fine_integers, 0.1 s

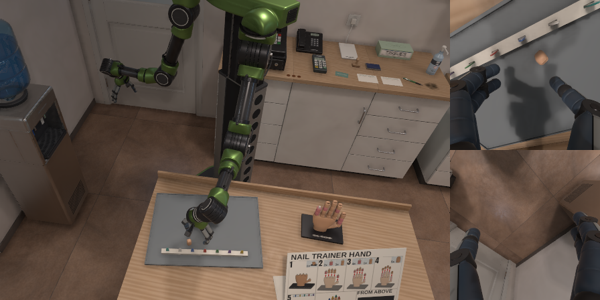R 248 -611 864, 0 0 -100, 100 0 0, 126, tips 0 -75 146, 12 74 147, -12 74 147. L 569 445 929, -1 1 -100, 28 -96 -1, 69, tips 0 44 145, 12 -43 147, -12 -42 147. Base. Camera 1063 1015 2182, -52 -48 -71, -72 69 6
24848,-61101,86364,-22195,-22197,21,12610,0,-7484,14559,1152,7362,14675,-1151,7362,14674,56933,44543,92923,-31010,-4456,89,6937,0,4392,14531,1151,-4282,14687,-1151,-4227,14691,0,0,0

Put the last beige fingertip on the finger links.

24831,-61094,86376,-22204,-22205,2,12610,0,-7483,14560,1151,7360,14675,-1152,7360,14675,59376,42839,91874,-31244,-2995,-4,6943,0,4370,14531,1151,-4315,14689,-1152,-4260,14692,4,-9,-1
